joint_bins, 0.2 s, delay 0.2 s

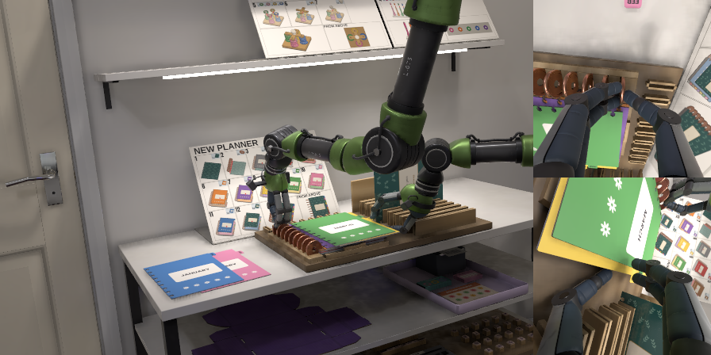R joints -48 -5 95 -4 -73 14, 435 119 837, 69 47 -55, 45 31 84, 27, tips 0 -23 145, 12 21 147, -12 21 146. L joints 16 13 83 13 -59 158, 588 348 847, -4 1 -100, 100 -4 -4, 1, tips 0 9 145, 12 -9 146, -12 -9 146. Torso joints 697. Base. Camera -796 1016 1295, 89 -41 -21, -43 -90 -8

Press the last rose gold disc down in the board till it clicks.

128 128 128 128 128 128 55 128 128 128 128 128 128 128 128 128 128 128 129 128 127 128 0 128 128 128 128 128 128 128 128 128 128 128 128 128
